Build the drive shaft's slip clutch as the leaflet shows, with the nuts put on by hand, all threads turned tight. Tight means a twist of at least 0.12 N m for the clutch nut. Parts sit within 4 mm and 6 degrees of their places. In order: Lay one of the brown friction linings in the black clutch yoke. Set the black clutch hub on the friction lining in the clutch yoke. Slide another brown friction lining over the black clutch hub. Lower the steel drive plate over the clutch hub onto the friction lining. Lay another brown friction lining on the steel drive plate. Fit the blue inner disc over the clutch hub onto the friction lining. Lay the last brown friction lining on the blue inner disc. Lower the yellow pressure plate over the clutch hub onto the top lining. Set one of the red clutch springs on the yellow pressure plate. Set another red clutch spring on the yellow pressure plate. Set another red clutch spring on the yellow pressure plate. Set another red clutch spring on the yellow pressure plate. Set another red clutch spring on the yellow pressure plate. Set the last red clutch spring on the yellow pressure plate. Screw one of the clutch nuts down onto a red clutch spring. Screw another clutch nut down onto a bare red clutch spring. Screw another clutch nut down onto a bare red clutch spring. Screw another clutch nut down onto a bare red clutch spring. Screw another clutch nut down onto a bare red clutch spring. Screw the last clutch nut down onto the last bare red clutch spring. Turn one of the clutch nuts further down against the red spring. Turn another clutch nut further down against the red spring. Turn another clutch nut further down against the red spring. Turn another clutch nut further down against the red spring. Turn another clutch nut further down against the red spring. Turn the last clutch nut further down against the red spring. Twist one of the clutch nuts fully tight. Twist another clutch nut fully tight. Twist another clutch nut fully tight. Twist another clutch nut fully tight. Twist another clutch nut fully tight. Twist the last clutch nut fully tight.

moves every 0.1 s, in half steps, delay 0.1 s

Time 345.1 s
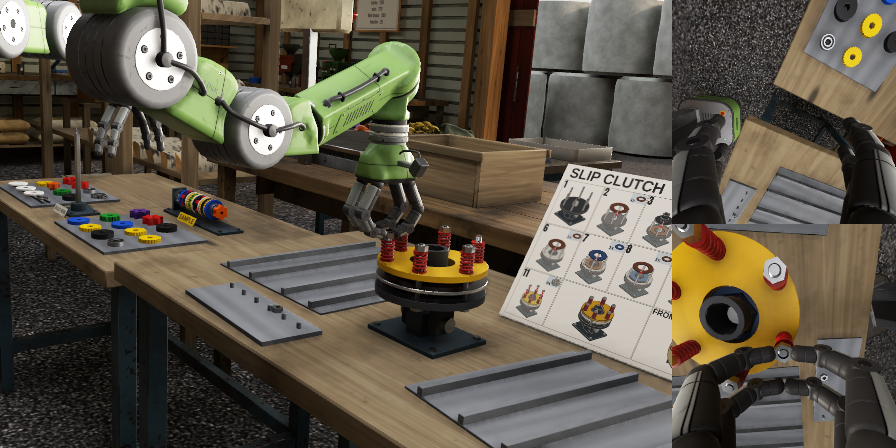C513 R521568533500600499407500463013t518485630i518514630m482509628r482492628e472523476 L392553646500600500546500589126t519574647i518426647m482426646r482574647e377495569

R515500497502616501500t500502499i500499499m500503501r500497501
R516500493502616501500i500499500m500502501r500498501
R513500489500614500500t500501500m500502501r500498501
R511500485500614500500
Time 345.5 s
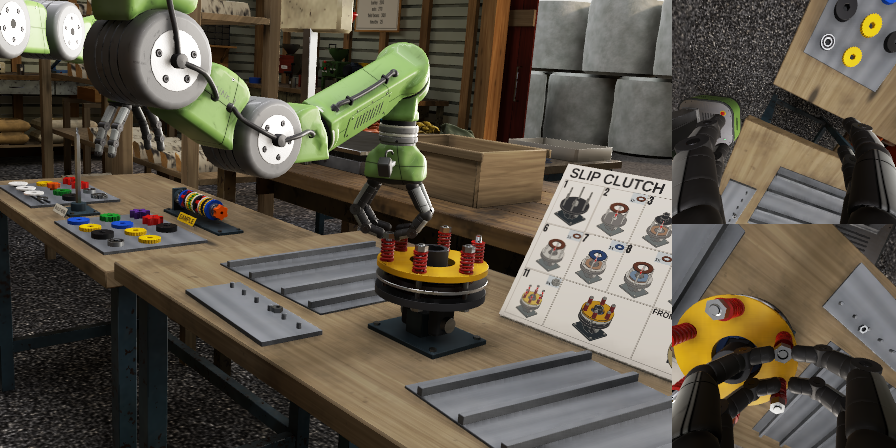C513 R525568533500600500411500546014t518485630i518515630m482512629r482488630e475526478 L392553646500600500546500589126t519574647i518426647m482426646r482574647e377495569

R509498484501614498500
R507498483501614498500
R504500481500614500500
R500500479500614500500
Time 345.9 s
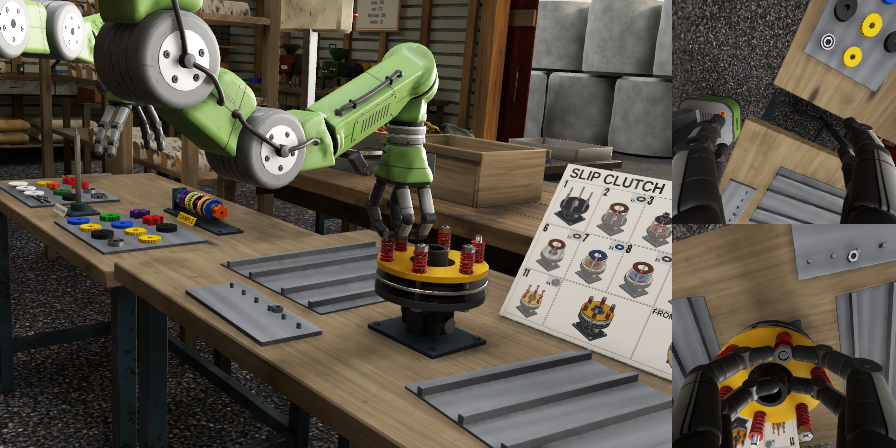C513 R527568530500600500477500597015t518484631i518515631m482513630r482487630e476529477 L392553646500600500546500589126t519574647i518426647m482426646r482574647e377495569

R497498480500614500500
R494498483500614500500
R491500483500614500500
R488500484501614498500m500501500
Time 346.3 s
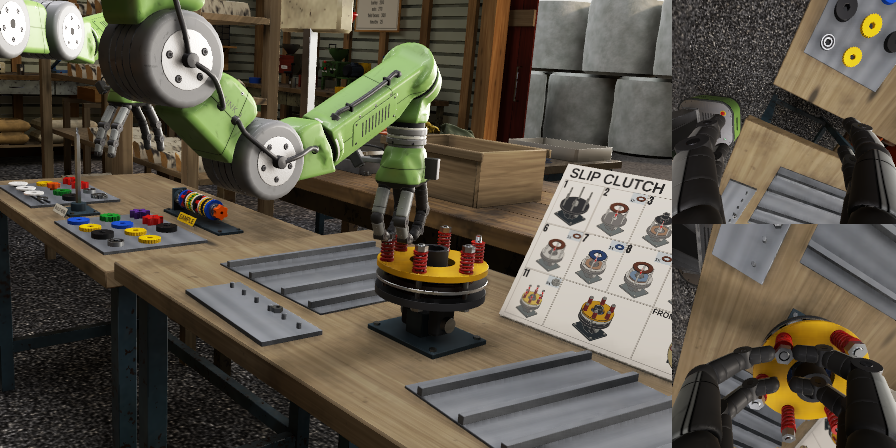C513 R526568527500600500558500581015t518484631i518516631m482513630r482487630e475532475 L392553646500600500546500589126t519574647i518426647m482426646r482574647e377495569

R486498488501606498500
R491498492500568500500
Rt500502499
Rt500503498i500496498m500499499r500501499
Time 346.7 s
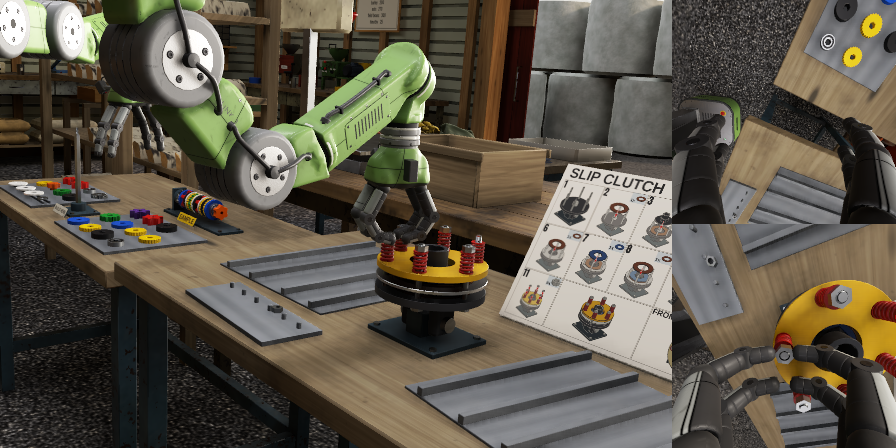C513 R524568525501600500595500532015t518485631i518516631m482513630r482487630e473533474 L392553646500600500546500589126t519574647i518426647m482426646r482574647e377495569

Rm500498499e495476493
Rr500502499
hold
Rt500502499i500497499r500501500
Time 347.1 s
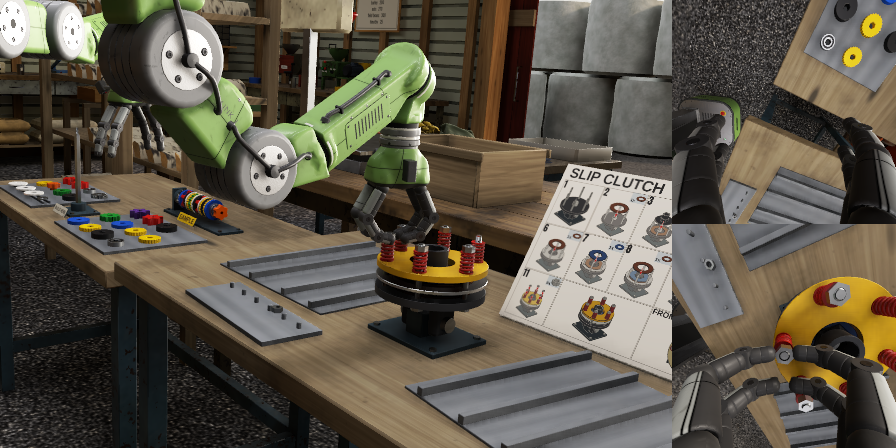C513 R524568525500600499595500532015t518485631i518516631m482512629r482488629e473533474 L392553646500600500546500589126t519574647i518426647m482426646r482574647e377495569

R500498496500494500500t500501500i500499500r500499500
R502498497500480500500t500499500i500501500m500501500
R507498499500444500500t500498500i500501500m500502500r500497500
R511498504502408501500t500497500i500502500m500503500r500497500
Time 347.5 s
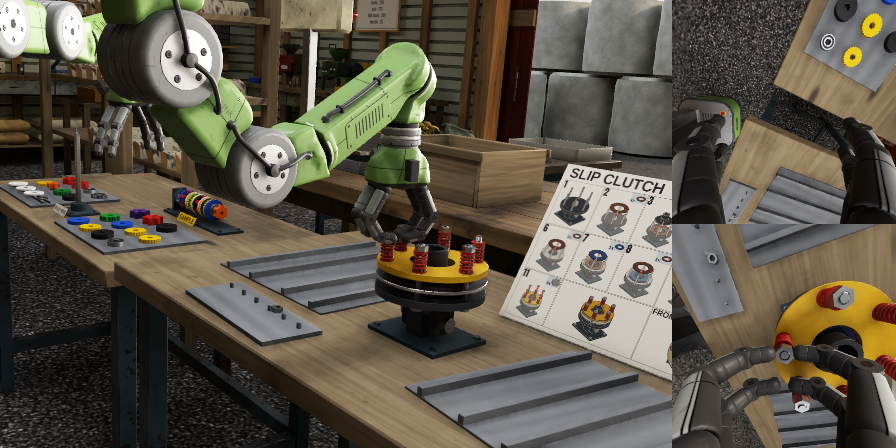C513 R525568525501600499586500551017t518484631i518517631m482512629r482487629e474533474 L392553646500600500546500589126t519574647i518426647m482426646r482574647e377495569

R513498510502392501500t500497500i500503500m500504500r500496500
R511498513500388500500t500497499i500504499m500504500r500496500
R505498515500388500500t500498499
R501498514500386500500t500499500i500501500m500503501r500497501
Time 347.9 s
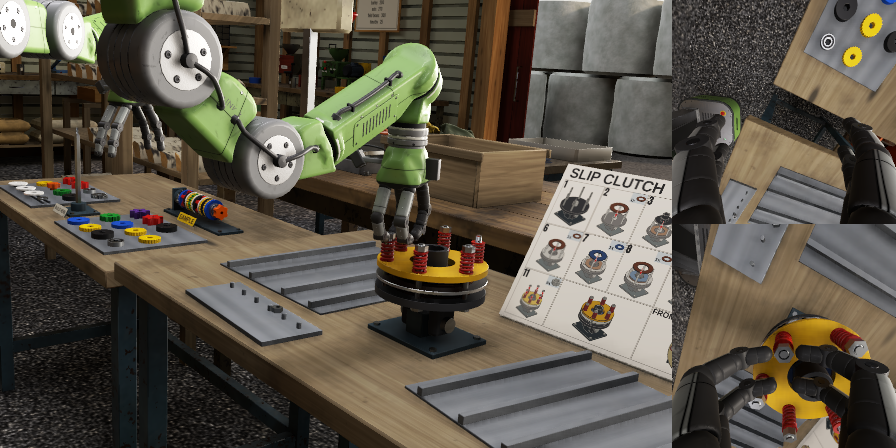C513 R528568528500600500521500598024t518481630i518520631m482517629r482483629e476529476 L392553646500600500546500589126t519574647i518426647m482426646r482574647e377495569

R498498515500386500500m500503501
R495498513500388500500i500499500r500498501
R491498511500388500500
R490500510500388500500m500501501
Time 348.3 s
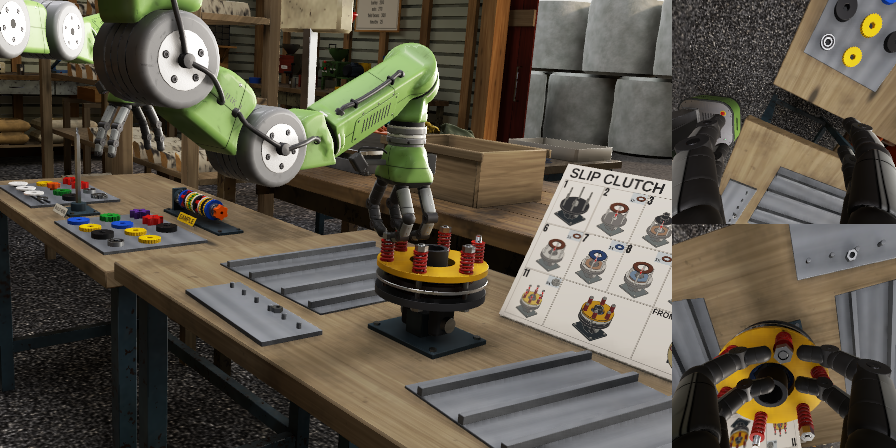C513 R527568532500600500440500580024t518480631i518520631m482519630r482481630e475526478 L392553646500600500546500589126t519574647i518426647m482426646r482574647e377495569

R485498510500388500500
R483498506500388500500
R483500502500388500500
R483500497500386500500
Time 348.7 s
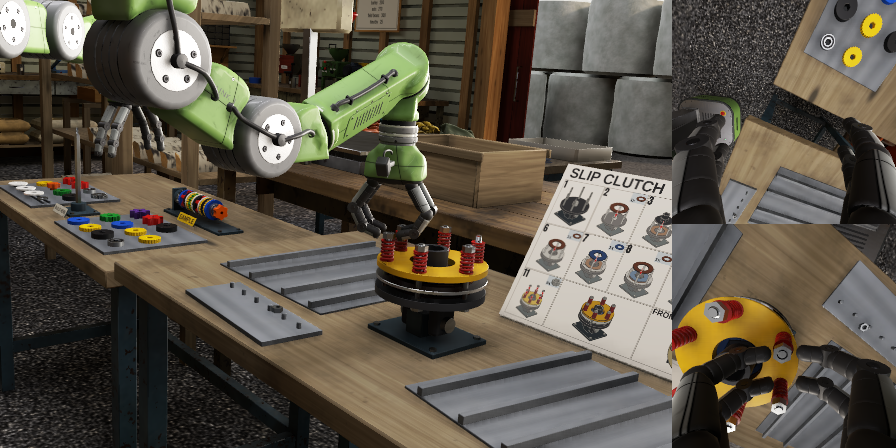C513 R523568534500600499400500509024t518480631i518520631m482520631r482481630e473524477 L392553646500600500546500589126t519574647i518426647m482426646r482574647e377495569

R482498495500386500500
R484498491500388500500
R486498488500388500500
R487498486499386502500
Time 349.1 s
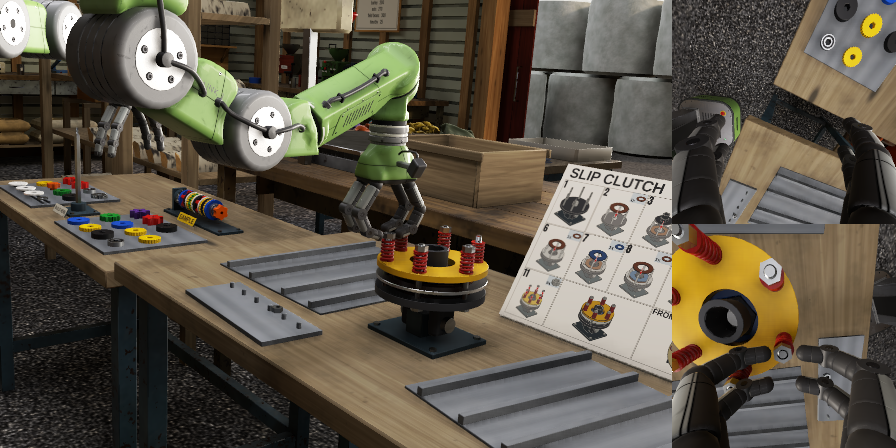C513 R520568532501600500428500431024t518480631i518520631m482520631r482481630e470522475 L392553646500600500546500589126t519574647i518426647m482426646r482574647e377495569

R491500483499388502500
R494500483500388500500
R497500480500388500500
R500498479500388500500
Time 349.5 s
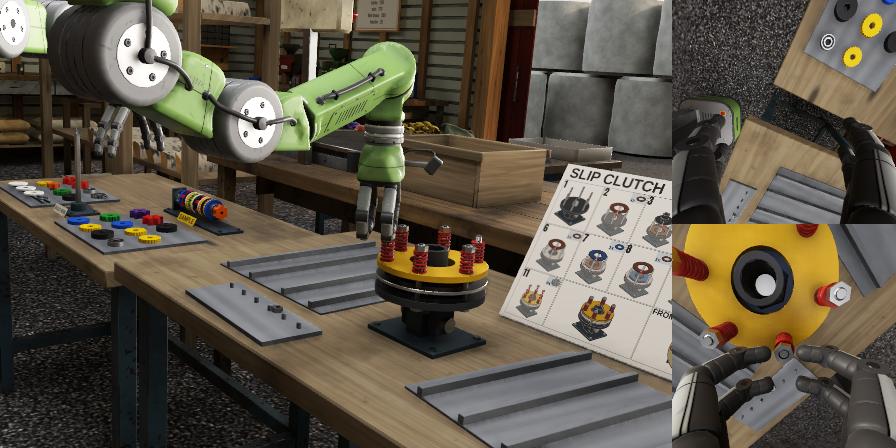C513 R519568529500600500504500400024t518480631i518520631m482520631r482481630e468519472 L392553646500600500546500589126t519574647i518426647m482426646r482574647e377495569

R505498480500386500500
R508500482499386502500
R511500485499388502500
R511498488500396500500
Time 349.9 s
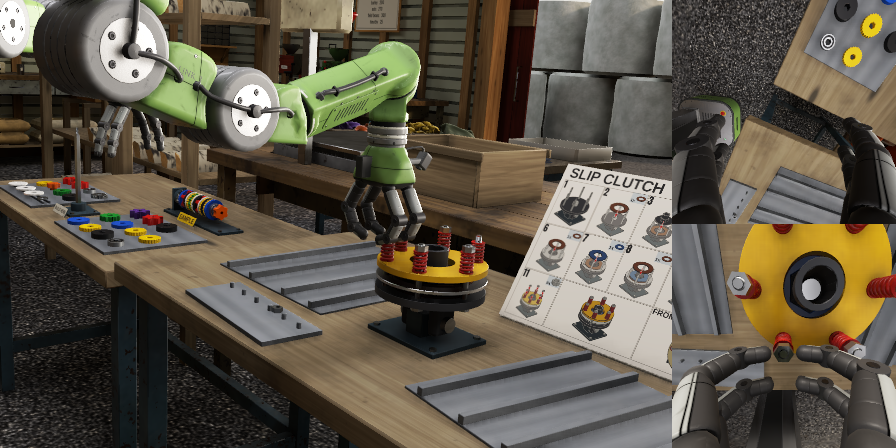C513 R520568526500600500578500437024t518480631i518520631m482520631r482481630e468515470 L392553646500600500546500589126t519574647i518426647m482426646r482574647e377495569

R507498492500434500500
R503500495500476500500
hold
hold
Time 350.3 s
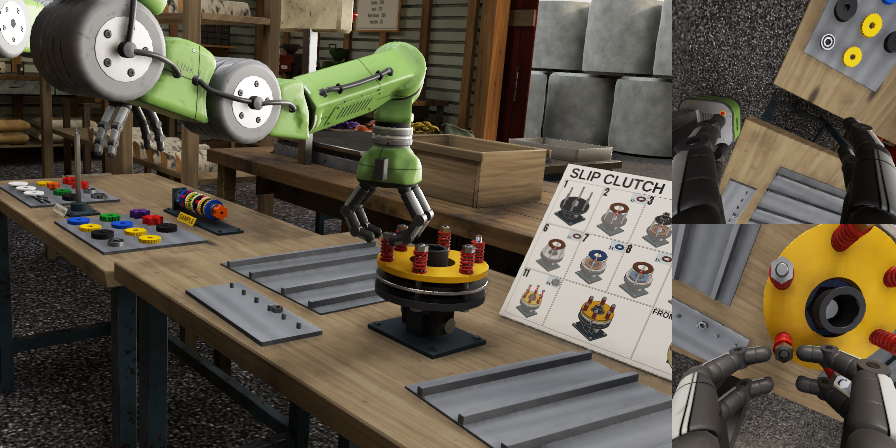C513 R521568525500600500593500463024t518480631i518520631m482520631r482481630e468514469 L392553646500600500546500589126t519574647i518426647m482426646r482574647e377495569

R498498499500502500500t500503500i500497500m500497500r500502500
R498498499500504500500t500505500i500495500m500495500r500504500
R499500497500508500500t500505500i500495500m500495500r500504500
R497500498500518500500t500501499i500497499m500497499r500503499
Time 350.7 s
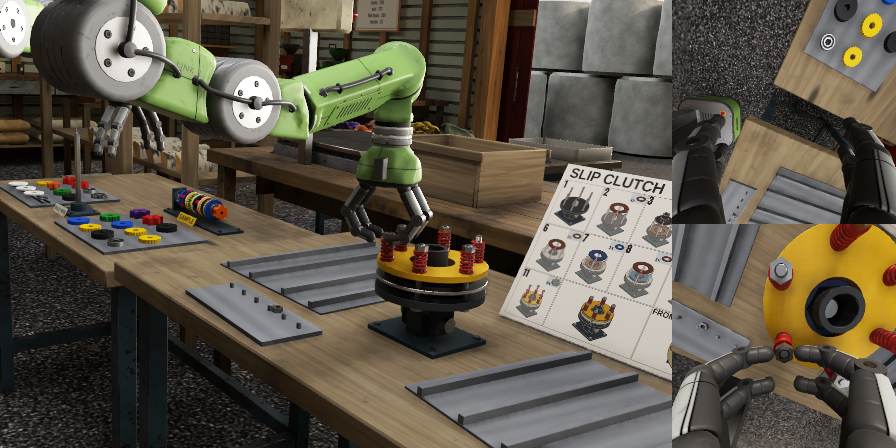C513 R521568525500600500592500460016t518485631i518516631m482516631r482484630e468514469 L392553646500600500546500589126t519574647i518426647m482426646r482574647e377495569

R492500502500554500500t500506496i500489494m500489494r500511495
R489498507501592498500t500512492i500481488m500482488r500518489
R490498510501610498500t500513492i500480487m500482488r500518488
R490498513501612498500t500512494i500482490m500489495r500511495
